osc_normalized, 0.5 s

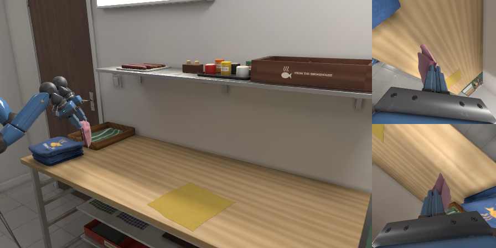R 595 -11 269, 50 8 -86, -85 22 -48, 3. L 624 105 265, 43 -25 -87, 84 -23 48, 3. Base. Camera 603 -1555 724, 33 89 -30, 94 -35 -2

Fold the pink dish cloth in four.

[0.000, 0.000, 0.000, 0.000, 0.000, 0.000, 0.88, 0.000, 0.000, 0.000, 0.000, 0.000, 0.000, 1.00, 0.370, -0.394, 0.175]
